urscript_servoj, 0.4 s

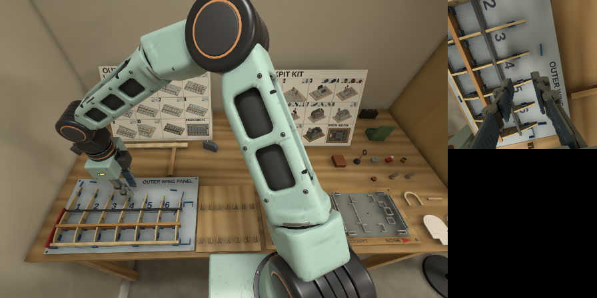R joints -21 47 51 99 -44 56 -1, 311 427 953, 1 0 -100, 100 1 1, 32. Torso joints 404. Base. Head -1 52. Camera -4 134 1534, 62 -1 -78, -1 -100 0
servoj([-0.3632, 0.8211, 0.8920, 1.7289, -0.7660, 0.9758, -0.0230])
rq_move(196)
set_torso([0.404])
set_base([0.000, 0.000, 0.0000])
set_head([-0.0097, 0.8993])

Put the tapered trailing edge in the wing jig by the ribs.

servoj([-0.3158, 0.9567, 0.8726, 1.4516, -0.7879, 1.0981, -0.2382])
